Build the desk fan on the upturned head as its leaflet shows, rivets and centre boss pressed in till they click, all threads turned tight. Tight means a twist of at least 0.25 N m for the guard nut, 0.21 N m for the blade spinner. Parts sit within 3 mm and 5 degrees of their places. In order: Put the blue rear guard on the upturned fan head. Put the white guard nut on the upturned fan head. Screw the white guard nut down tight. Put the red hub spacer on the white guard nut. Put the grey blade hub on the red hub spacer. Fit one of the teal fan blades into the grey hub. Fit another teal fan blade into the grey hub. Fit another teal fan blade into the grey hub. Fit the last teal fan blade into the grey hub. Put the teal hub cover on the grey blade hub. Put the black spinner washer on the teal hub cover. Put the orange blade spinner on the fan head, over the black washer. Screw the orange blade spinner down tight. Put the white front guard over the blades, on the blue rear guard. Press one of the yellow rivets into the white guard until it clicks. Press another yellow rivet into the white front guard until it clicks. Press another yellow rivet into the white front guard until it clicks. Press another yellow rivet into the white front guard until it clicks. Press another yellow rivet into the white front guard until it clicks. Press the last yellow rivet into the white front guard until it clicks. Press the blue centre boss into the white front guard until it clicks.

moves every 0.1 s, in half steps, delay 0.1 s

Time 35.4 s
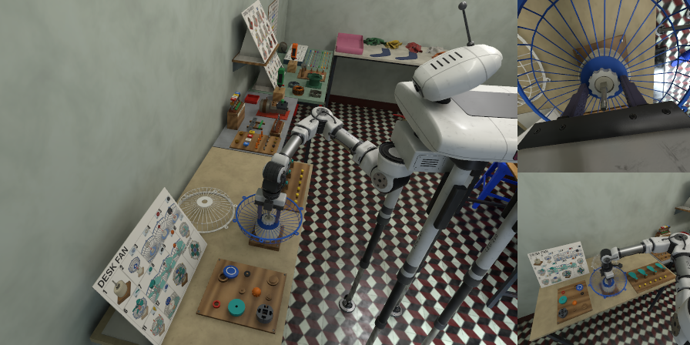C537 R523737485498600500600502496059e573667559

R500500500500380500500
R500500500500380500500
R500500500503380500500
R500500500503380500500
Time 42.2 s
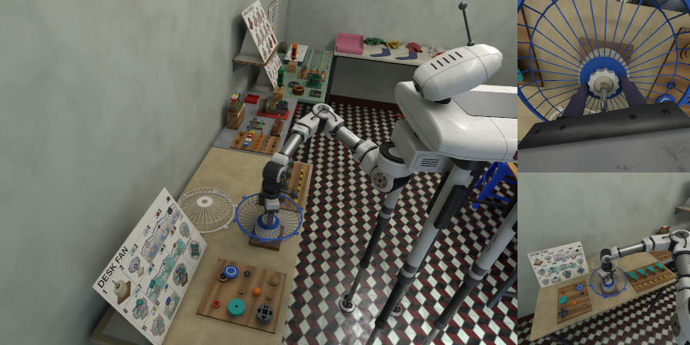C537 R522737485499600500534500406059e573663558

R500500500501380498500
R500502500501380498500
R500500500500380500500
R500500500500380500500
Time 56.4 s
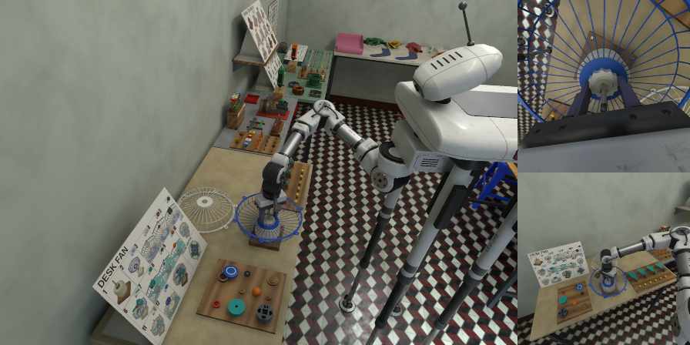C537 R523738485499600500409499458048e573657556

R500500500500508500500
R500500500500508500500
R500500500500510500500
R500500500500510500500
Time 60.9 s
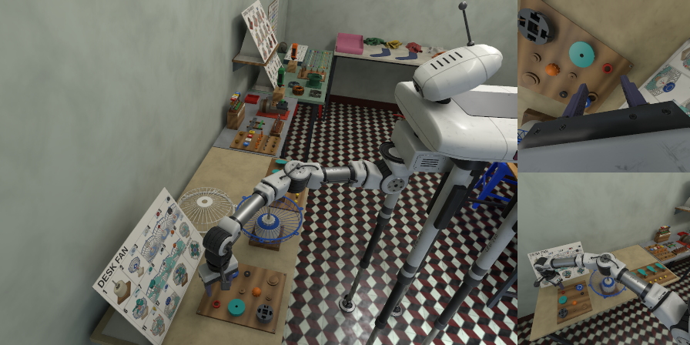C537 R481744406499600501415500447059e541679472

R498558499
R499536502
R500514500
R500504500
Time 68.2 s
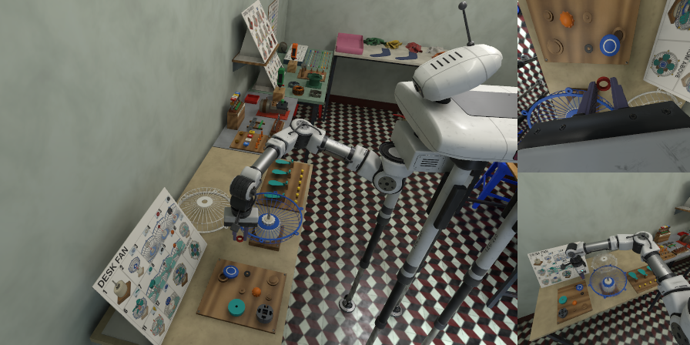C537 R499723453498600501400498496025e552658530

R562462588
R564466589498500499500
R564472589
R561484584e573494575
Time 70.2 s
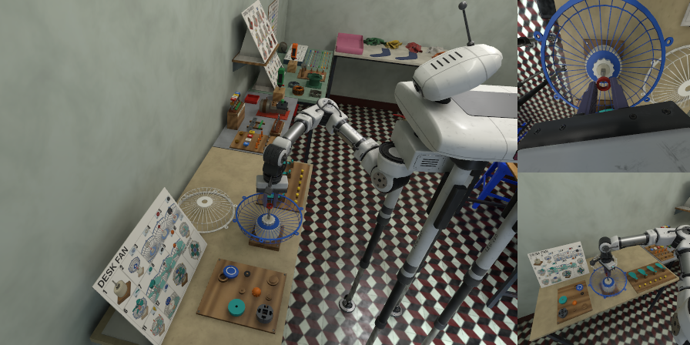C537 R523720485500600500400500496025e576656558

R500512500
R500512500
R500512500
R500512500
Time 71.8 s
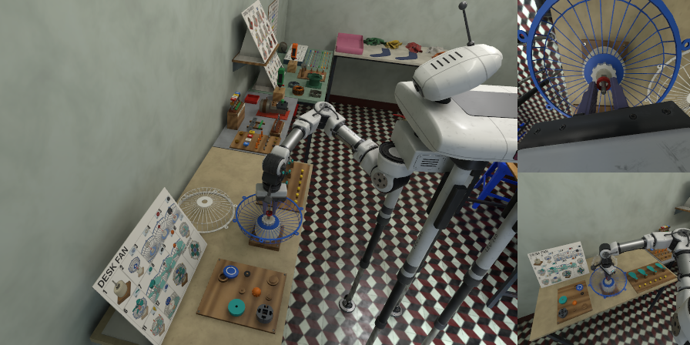C537 R523729485500600501400500495025e574660558

R500512500
R500512500
R500510500
R500510500
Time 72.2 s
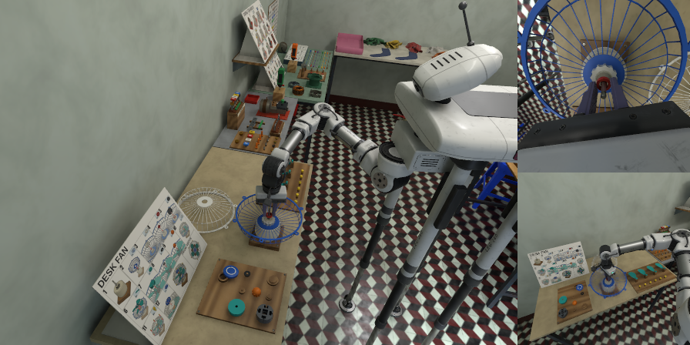C537 R523731485500600501400500495025e573661558

R500510500
R500512500
R500512500
R500512500
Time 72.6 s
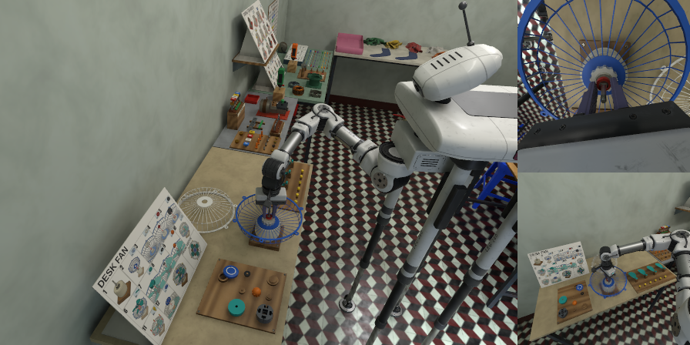C537 R523734485500600501400500495025e573662558

R500508500
hold
hold
R500500500
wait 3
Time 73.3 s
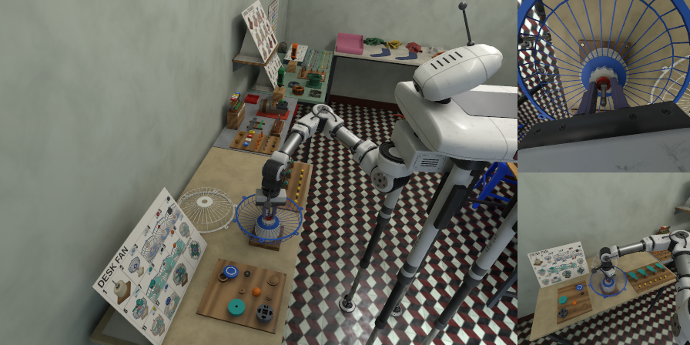C537 R523735485500600501400500495025e573662558

R500500500500500500540
R500500500500500500540
R500500500500500500540
R500500500500500500540
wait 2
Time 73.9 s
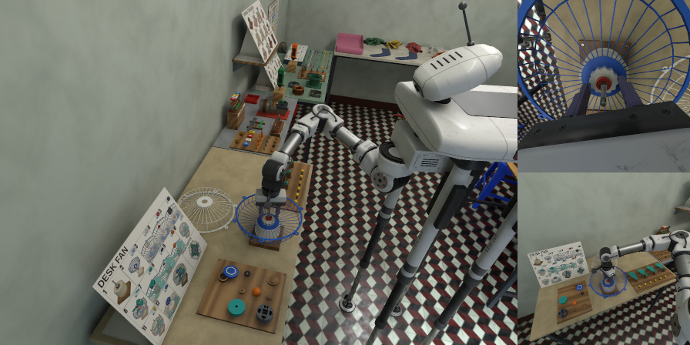C537 R523735485500600501400500495065e573662558

hold
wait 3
R500496500
R500482500
R499466492
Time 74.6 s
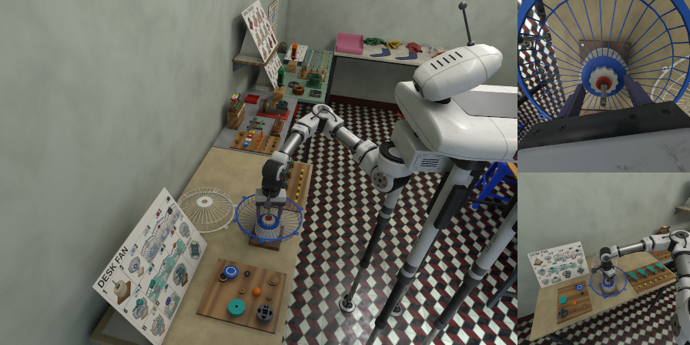C537 R523734485500600501400500495070e573662558

R500454472500496500500
R498454446500488500500
R497464422500478500500
R497476409500470500500
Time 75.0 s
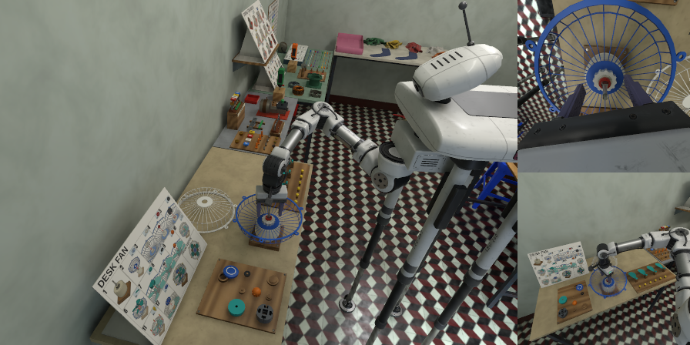C537 R522725477500600501401500490070e568657551

R497486409500464500500
R496494417500462500500
R496500419500462500500
R496502419499464502500
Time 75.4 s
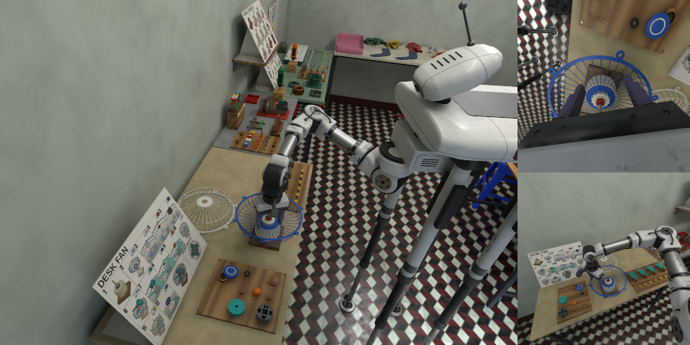C537 R522723459500600501407500464070e557657538

R498504418497464500500
R498508418500462500500e460520436
R496510419500462500500
R496514419500464500500
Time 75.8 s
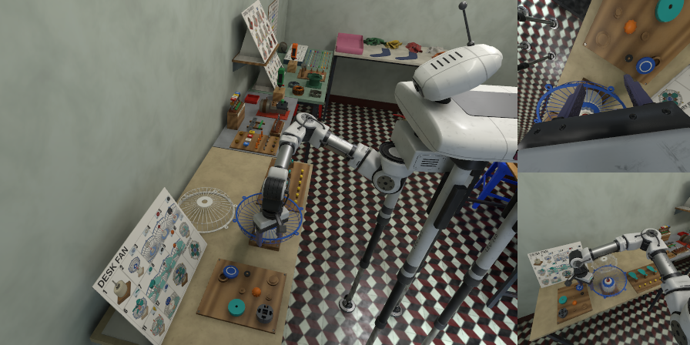C537 R521724441500600501420500440070e549661524

R496516419499464502500
R498518421499462502500
R497520422500462500500
R497524422500462500500
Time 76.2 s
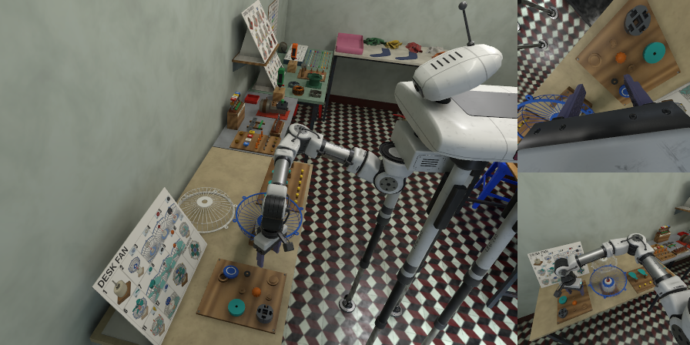C537 R520727425500600501439500421070e543664509

R497528422499464502500
R498534423499464502500
R497544422502464501500
R497552425502468501500
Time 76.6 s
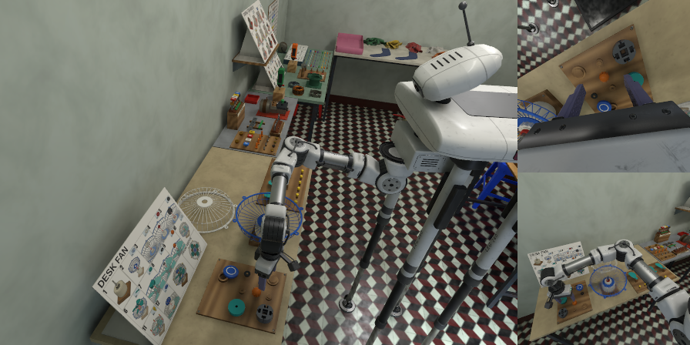C537 R520733410499600501459500409070e541668497

R498562439499476502500
R499562460499486502500
R500554482
R501538493
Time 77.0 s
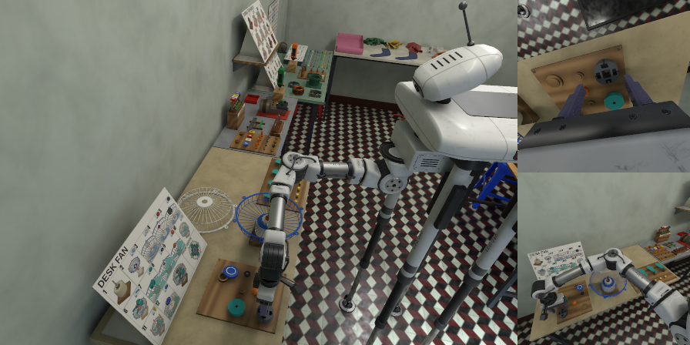C537 R519746397499600501476501403070e540676483

hold
R500504500
hold
hold
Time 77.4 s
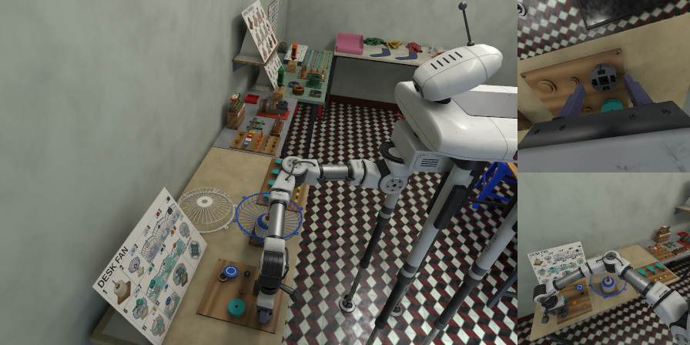C537 R519750397498600501476501403070e539677483

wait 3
R500502500
R499506502498498499500
R499510502
R499510502500498500500
R500510500
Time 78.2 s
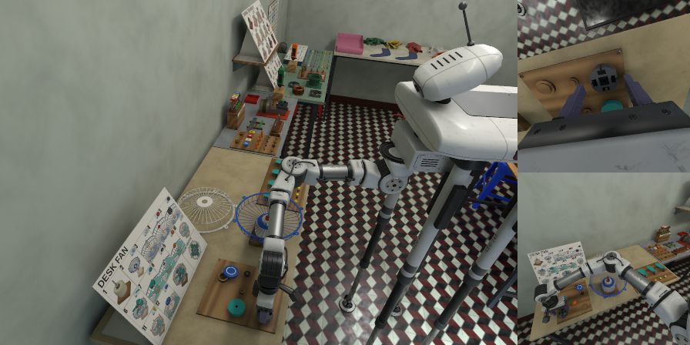C537 R519751397499600500477500403070e539678483

R500510500500498500500
R500510500
R499510502
R500510500
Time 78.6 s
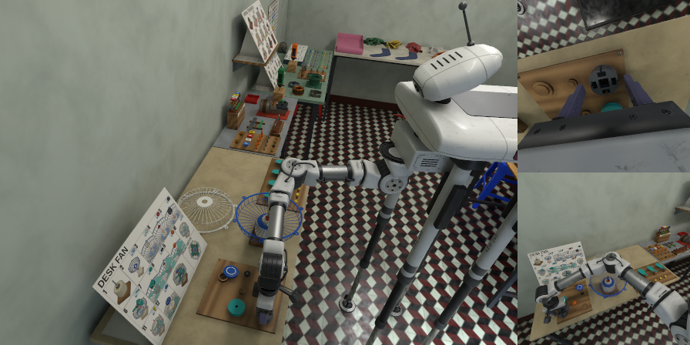C537 R519753397499600500478500402070e539679483

R500510500
R500510500
R500512500
R500512500
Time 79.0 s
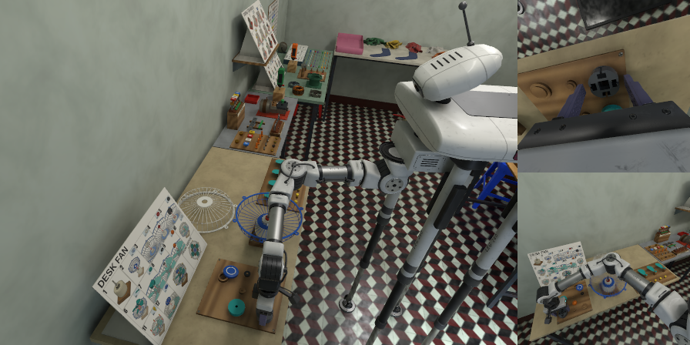C537 R519755397499600500478500402070e539681483

R500510500
R500508500
hold
hold
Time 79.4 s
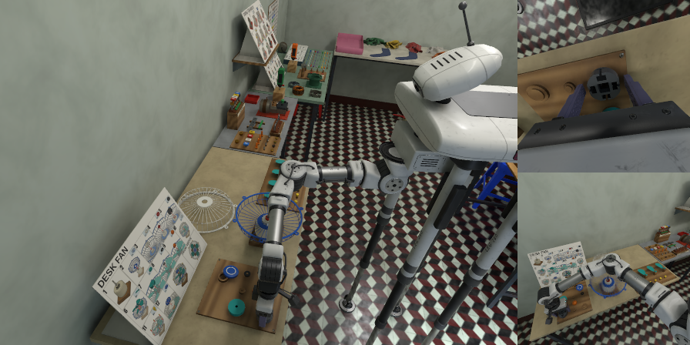C537 R519757397499600500478500402070e539682483

hold
R500500500500500500460
R500500500500500500460
R500500500500500500460
R500500500500500500460
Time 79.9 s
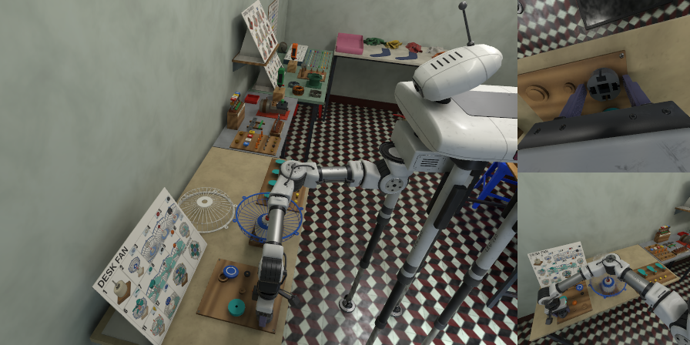C537 R519757397499600500478500402059e539682483

R500500500500500500460
R500500500500500500490
R500500500500500500490
R500500500500500500490
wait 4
R500484500
R500466503
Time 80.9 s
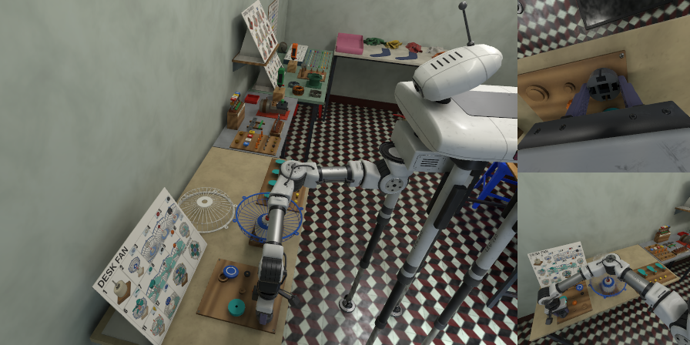C537 R519756397499600500478500402051e539681483

R500448513500498500500
R500440526500492500500
R501432550501480498500
R503432572501468498500
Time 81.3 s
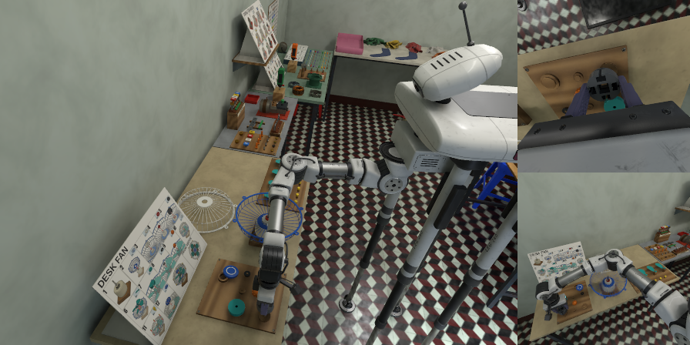C537 R519746401499600500482500402051e539676486

R503436588500454497500e509470593
R504440596500442497500e514478597
R503446601501436498500
R503450603501436498500
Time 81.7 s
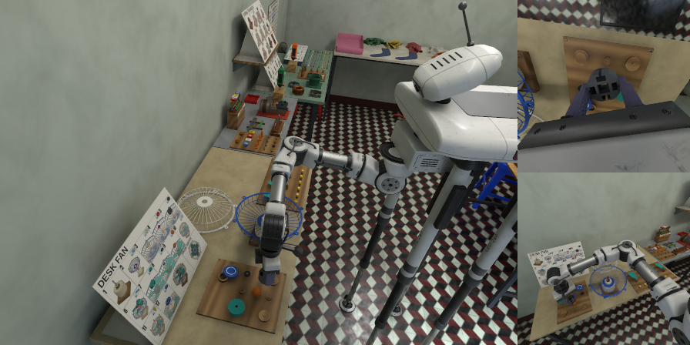C537 R520733419499600500518500402051e541670504

R504454605501436498500
R504456605500436497500
R503458606500436497500
R502462608501436498500
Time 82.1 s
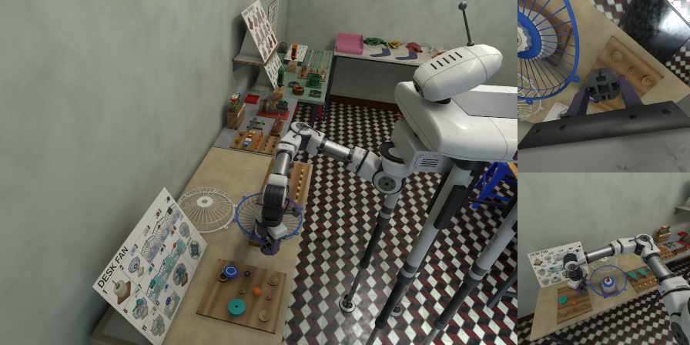C537 R521723441499600500560500420051e548665525

R505466608501436498500
R505468608500438497500e553510583
R503472609500442497500
R502478608501448498500
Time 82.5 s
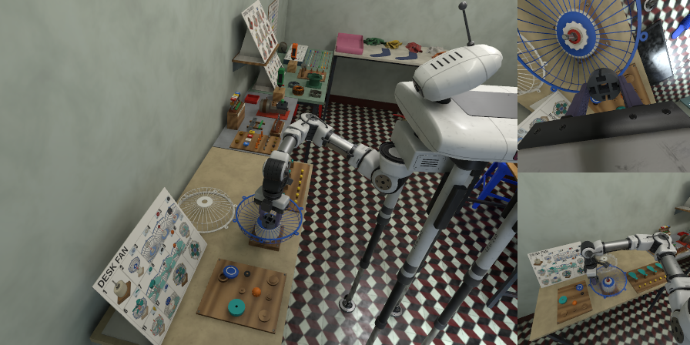C537 R522715467500600499591500459051e562666547

R504488596500462500500
R504498581500478500500
R502514554501490498500
R501522527501496498500
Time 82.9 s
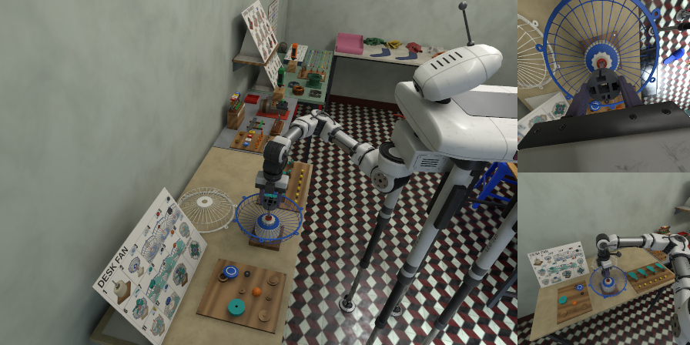C537 R523715484500600500597500478051e572669558

R501518508
hold
hold
hold
hold
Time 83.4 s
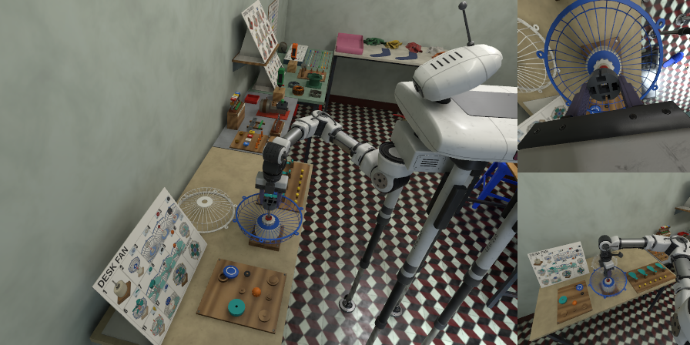C537 R523717485501600500598499478051e572670559

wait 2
R500502500
R498506499499500502500
R498510499
R500512500500500503500
R500512500500500503500
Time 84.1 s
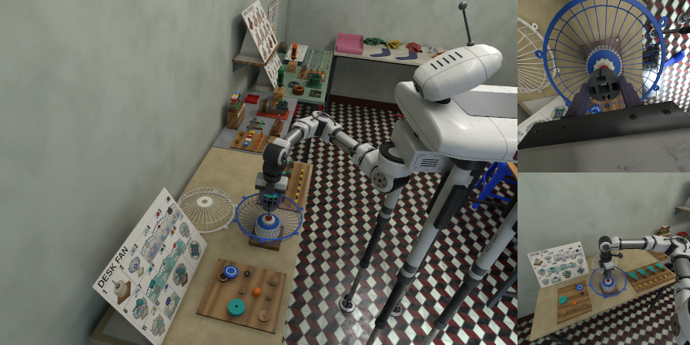C537 R523719485500600499598500478051e573670559

R500512500
R500512500
R500512500
R501510498
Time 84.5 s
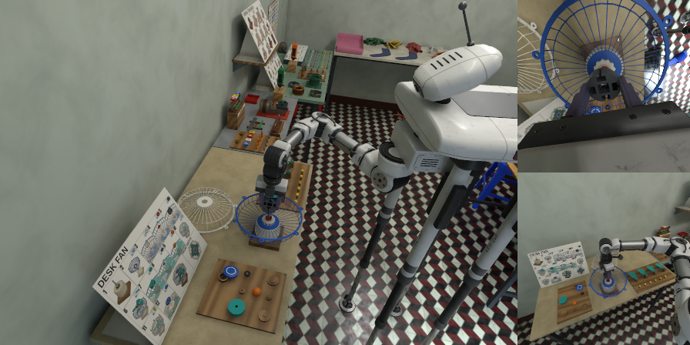C537 R523721485499600500598501478051e573672560

R500510500
R500510500
R500512500
R500512500
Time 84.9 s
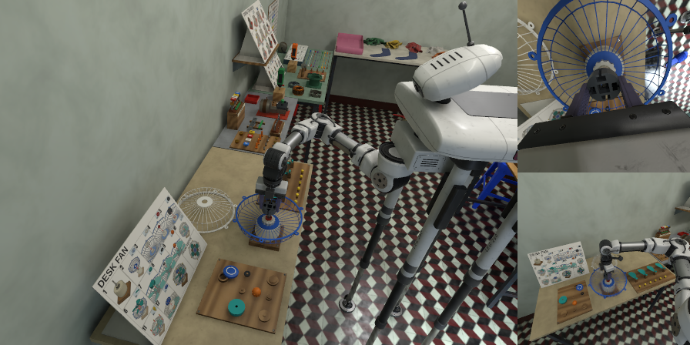C537 R523723485499600500598501478051e573673560

R500512500
R500510500
R500510500
R500510500
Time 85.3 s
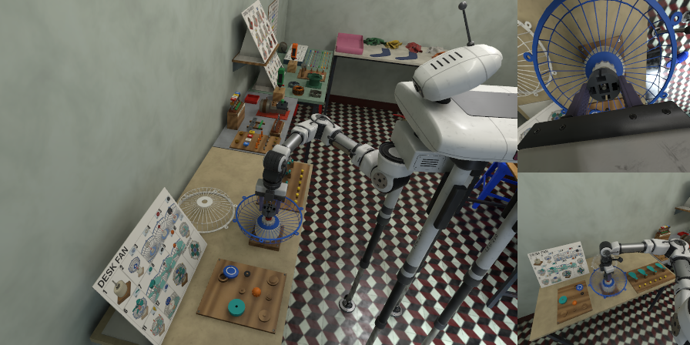C537 R523726485499600500598501478051e573674560

R500512500
R500512500
R500510500
R500510500
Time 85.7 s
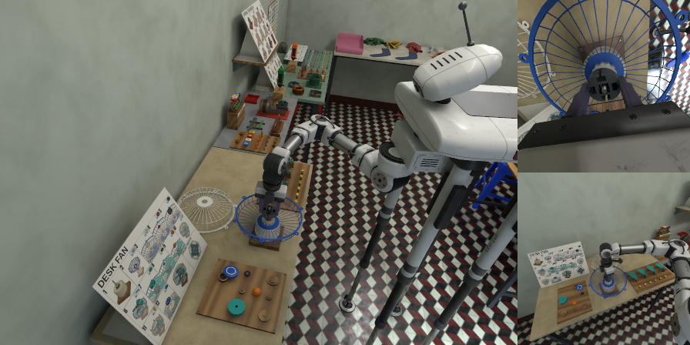C537 R522728485499600500598501478051e573675560

R500512500
R500512500
R500510500
R498512499
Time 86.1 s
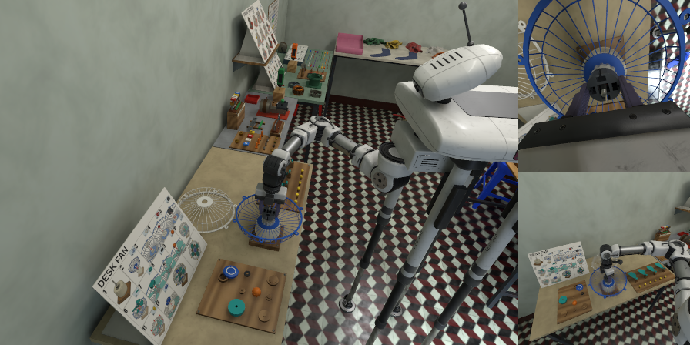C537 R523730485499600500598501478051e573676560

R498514499
R498510499
hold
R500500500
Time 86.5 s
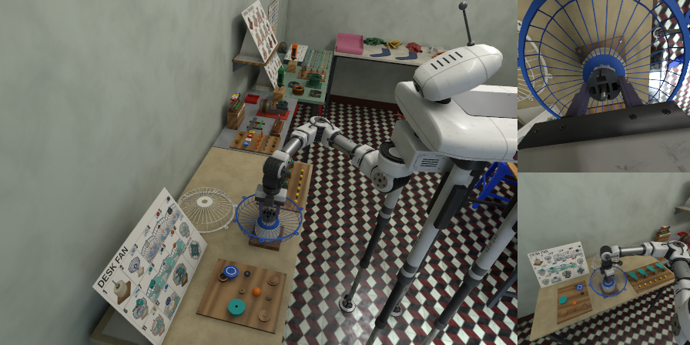C537 R523732485499600500598501478051e573677560

R498500499
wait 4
R500500500
hold
hold
hold
R500500500500500500513
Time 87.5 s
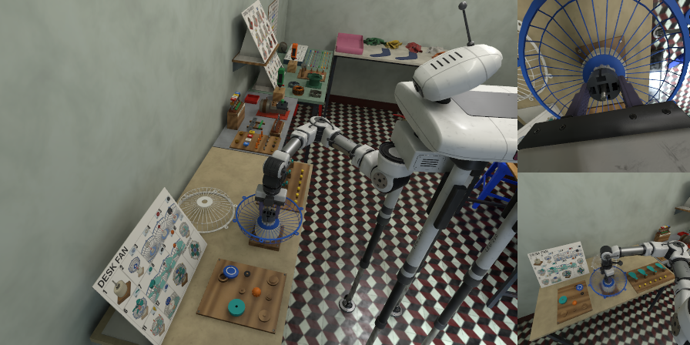C537 R523732485499600500598501478051e573677560

hold
hold
hold
hold
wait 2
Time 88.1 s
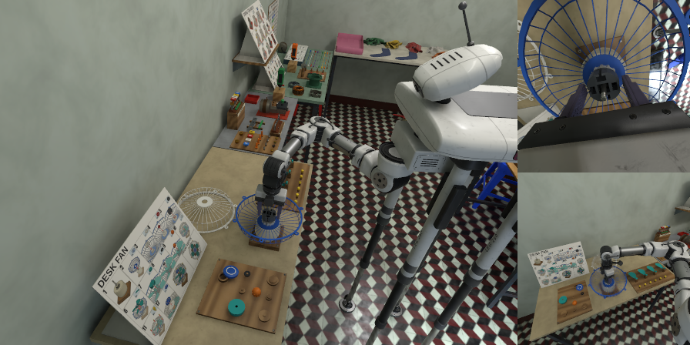C537 R523732485499600500598501478064e573677560

hold
R500498500
R498484499
R499468502
R505458519500494500500
R514458543500486500500
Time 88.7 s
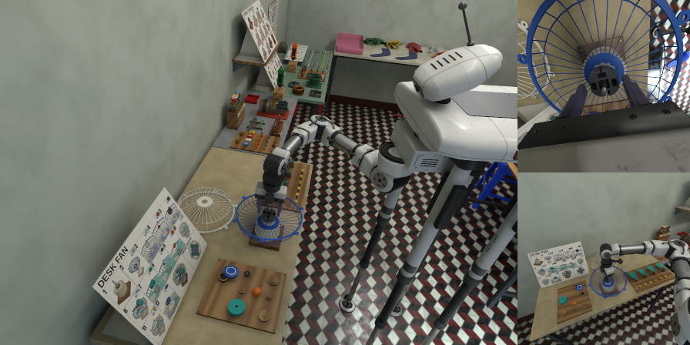C537 R523728485499600500598501478064e573675560

R521466566500470500500
R525474580500452497500
R527484584500440497500
R528490583501436498500
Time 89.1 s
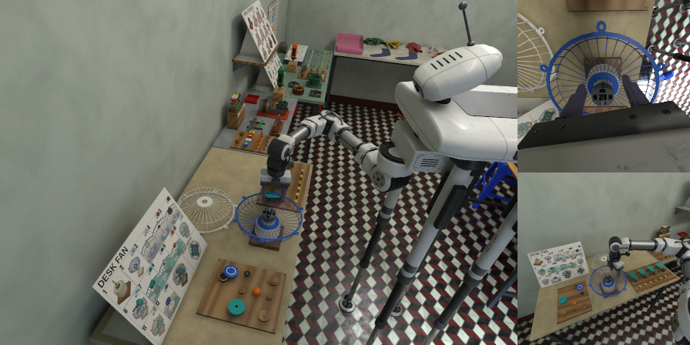C537 R527721500499600499600501505064e583673567

R528496580500434500500
R526502581498432499500e572496529
R526510581500432497500e572494526
R526516581501434498500e572506523
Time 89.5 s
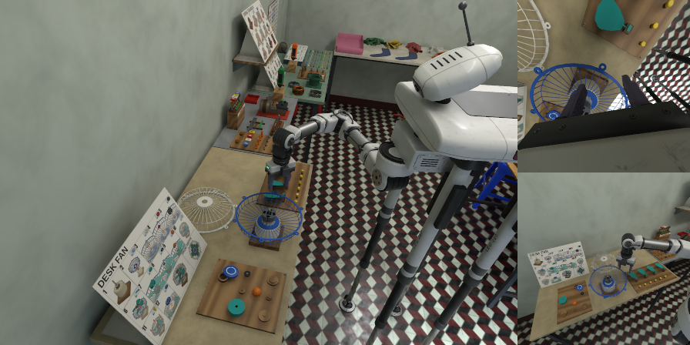C537 R534721519500600499583500556064e602674576

R526528576500434500500
R524538572498434499500
R520552563500434497500
R518564554501436498500
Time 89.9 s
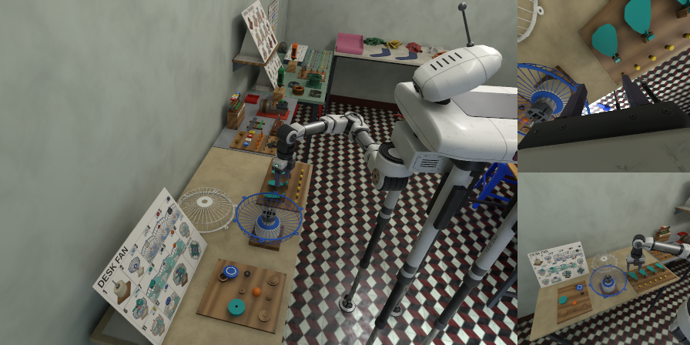C537 R538727532501600499553501585064e613679579

R512572536500450500500
R508572522500466500500
R504560511500482500500
R502544504
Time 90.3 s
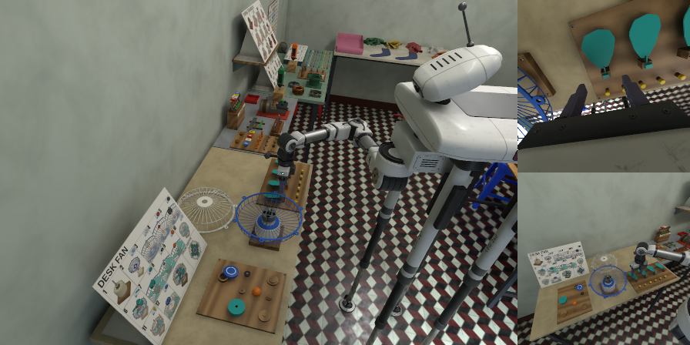C537 R541743540502600499523500597064e620688580

R500522500
hold
R498500499
hold
R500500500
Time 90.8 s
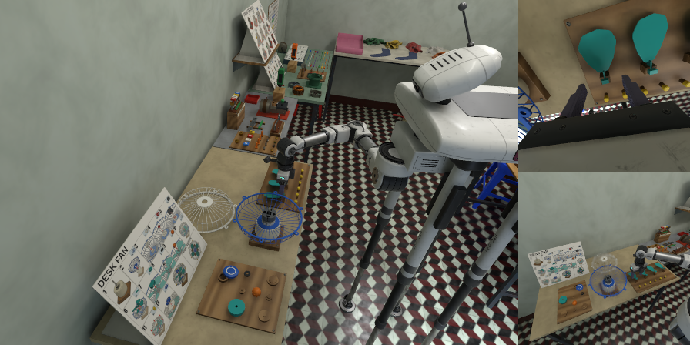C537 R541746540502600499523500597064e620690579

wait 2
R500502500500500500460
R503506500
R503508500500498500500
R503508500
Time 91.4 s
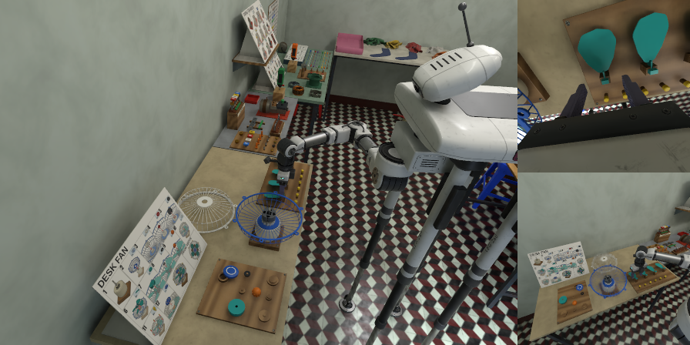C537 R541747540502600499523500597059e621690579

R504510501
R504510501
R503510500
R503510500500498500500
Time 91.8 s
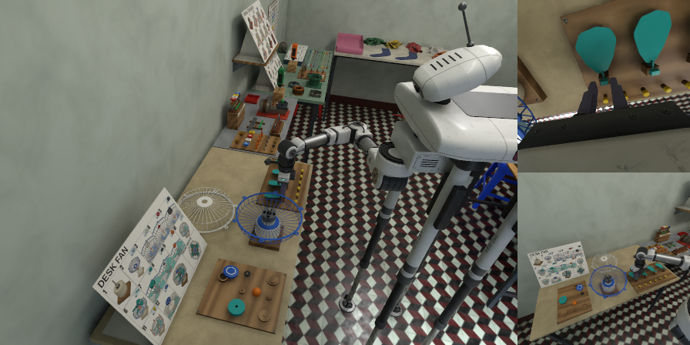C537 R542749540502600500522500598024e622691579

R501510498
R500510500
R500510500
R500510500
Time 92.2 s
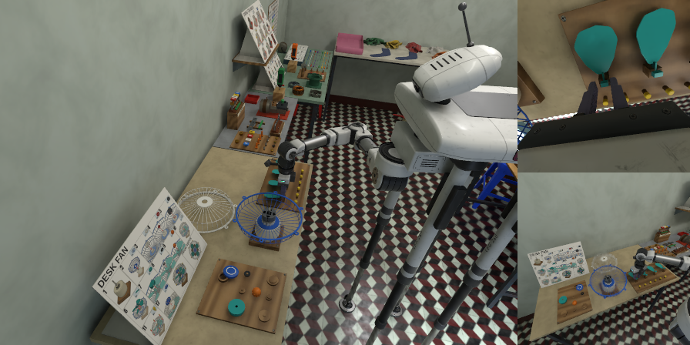C537 R542751540502600500521500598024e622692579

R500508500
hold
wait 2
R500498500500500500476
hold
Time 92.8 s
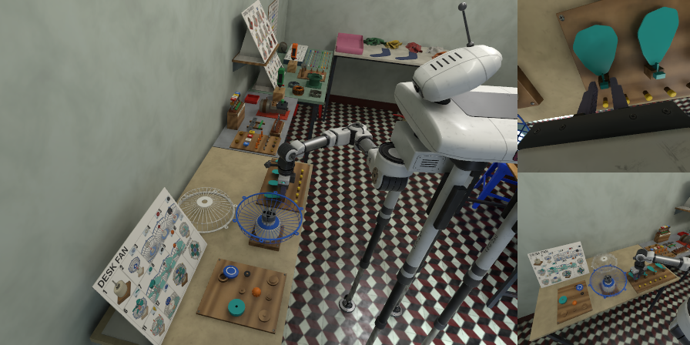C537 R542752540502600500521500598024e622693579

R500500500
hold
hold
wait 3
R500484500
